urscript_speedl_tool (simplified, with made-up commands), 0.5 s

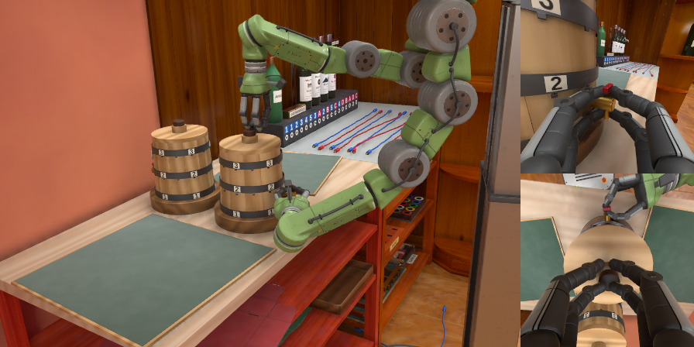R -30 358 1398, -5 100 0, -44 -2 -90, 4, tips 19 -10 147, 18 10 147, -18 10 146, -18 -9 145. L 62 554 1343, 5 3 100, 100 -6 -5, 2, tips 18 10 146, 18 -8 147, -18 -9 147, -18 9 146. Base. Camera 643, -2 34 94, 100 5 0

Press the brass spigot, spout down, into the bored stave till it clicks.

right: speedl(in_tool([0.003, -0.001, 0.001, 0.00, 0.00, 0.00]), a=5)
right: rq_move(246)
right: set_thumb([0.000, 0.000, 0.000])
right: set_index([0.000, 0.000, 0.000])
right: set_middle([0.000, 0.000, 0.003])
right: set_ring([0.000, -0.003, 0.001])
left: speedl(in_tool([0.010, -0.030, 0.008, 0.01, 0.00, -0.01]), a=5)
left: rq_move(255)
left: set_thumb([0.002, -0.003, -0.003])
left: set_index([0.000, -0.003, 0.003])
left: set_middle([0.000, -0.002, 0.004])
left: set_ring([0.000, -0.004, -0.006])
set_base([-0.001, 0.000, 0.001])
